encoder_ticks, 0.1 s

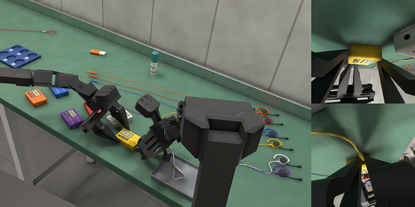R joints 21 11 124 63 38 -106, 395 -225 25, 14 64 -76, -98 22 0, 5. L joints 53 61 40 40 43 -68, 414 -157 22, 3 -77 -64, 98 -11 17, 46. Camera -169 -465 659, 74 27 -62, 41 -91 8
2283,2175,3463,2768,2477,837,5,2656,2738,2497,2501,2535,1273,46

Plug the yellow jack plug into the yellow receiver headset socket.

2284,2175,3463,2767,2476,835,0,2656,2739,2496,2501,2537,1275,36
